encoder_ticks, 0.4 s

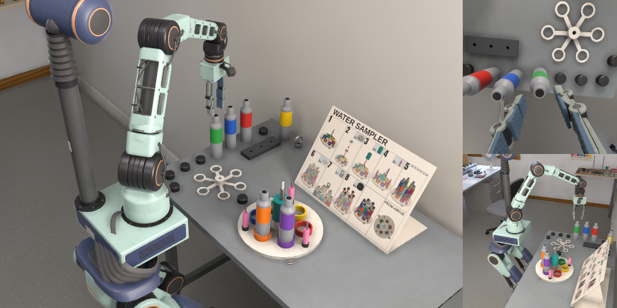R joints -36 25 -9 91 4 64 97, 478 250 217, 0 0 -100, -94 -33 0, 49. Torso joints 293. Base. Camera -561 -1100 1264, 51 62 -59, 77 -64 0
1642,2334,1950,3084,2094,2776,3148,49,293,0,0,2048

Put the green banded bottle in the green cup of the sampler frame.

1644,2360,1953,3116,2099,2716,3144,49,293,0,0,2048
